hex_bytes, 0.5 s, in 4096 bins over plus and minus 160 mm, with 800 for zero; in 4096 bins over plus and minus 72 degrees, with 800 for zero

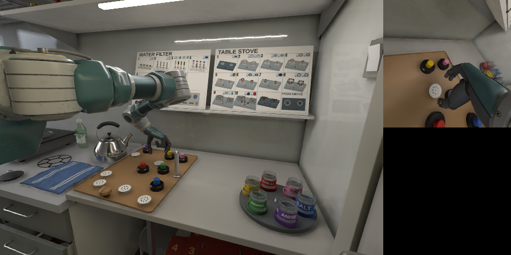R -164 360 865, 0 100 -1, 96 0 26, 58, tips 15 10 125, 24 83 126, 6 83 125, -10 40 66, -21 40 59. Base. Camera 1303, 0 27 96, 100 0 0

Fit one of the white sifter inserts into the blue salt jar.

8067F59968037FB7EE64B800800800800800800800800800800800800800800800800800800
